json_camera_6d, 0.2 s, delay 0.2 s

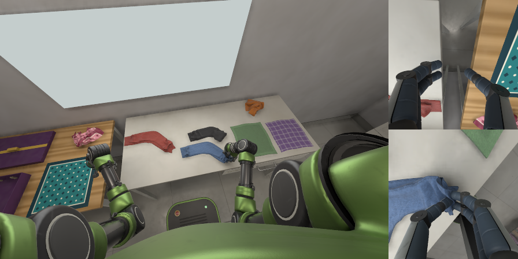R 233 190 893, 8 59 80, 76 48 -43, 0, tips 0 -9 145, 12 4 147, -12 4 147. L -523 238 820, 0 54 84, -99 13 -9, 42, tips 0 30 145, 12 -29 147, -12 -29 147. Base. Head -11 57. Camera 1701, 0 -54 -84
{"right": {"position": [0.233, 0.190, 0.893], "rotation": [0.641, -0.646, 0.415, 0.764, 0.482, -0.430], "gripper": 0.000, "thumb": [0.000, -0.009, 0.145], "index": [0.012, 0.004, 0.147], "middle": [-0.012, 0.004, 0.147]}, "left": {"position": [-0.523, 0.238, 0.820], "rotation": [0.155, 0.831, -0.534, -0.988, 0.128, -0.087], "gripper": 0.042, "thumb": [0.000, 0.030, 0.145], "index": [0.012, -0.029, 0.147], "middle": [-0.012, -0.029, 0.147]}, "base": [0.000, 0.000, 0.000], "head": [-0.188, 0.996]}

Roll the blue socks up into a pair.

{"right": {"position": [0.230, 0.188, 0.893], "rotation": [0.641, -0.644, 0.418, 0.759, 0.449, -0.472], "gripper": 0.000, "thumb": [0.000, 0.017, 0.131], "index": [0.012, -0.016, 0.136], "middle": [-0.012, -0.017, 0.136]}, "left": {"position": [-0.523, 0.238, 0.820], "rotation": [0.155, 0.830, -0.535, -0.988, 0.128, -0.087], "gripper": 0.042, "thumb": [0.000, 0.030, 0.145], "index": [0.012, -0.029, 0.147], "middle": [-0.012, -0.029, 0.147]}, "base": [0.000, 0.000, 0.000], "head": [-0.188, 0.996]}
